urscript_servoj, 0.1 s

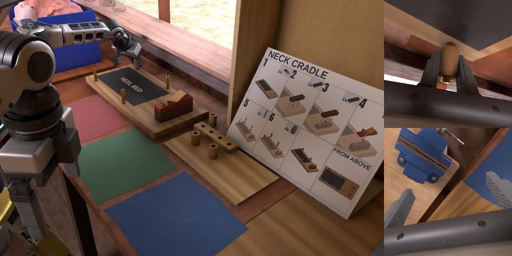R joints 140 46 -101 117 -48 98 -109, 302 -159 1156, 0 0 -100, 0 100 0, 110. L joints 91 114 -97 72 -105 52 -151, 198 817 944, 25 52 -82, -90 43 0, 23. Torso joints 392. Base. Camera 520 -501 1517, -6 83 -56, 100 8 1
servoj([2.4421, 0.7997, -1.7565, 2.0441, -0.8332, 1.7026, -1.9049]) # right
rq_move(0) # right
servoj([1.5839, 1.9907, -1.6845, 1.2586, -1.8257, 0.9140, -2.6388]) # left
rq_move(201) # left
set_torso([0.392])
set_base([0.000, 0.000, 0.0000])

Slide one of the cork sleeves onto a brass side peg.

servoj([2.4420, 0.7988, -1.7565, 2.0437, -0.8332, 1.7024, -1.9047]) # right
servoj([1.5826, 1.9879, -1.7054, 1.2555, -1.8220, 0.8940, -2.6326]) # left
rq_move(255) # left
set_base([0.000, 0.000, 0.0001])
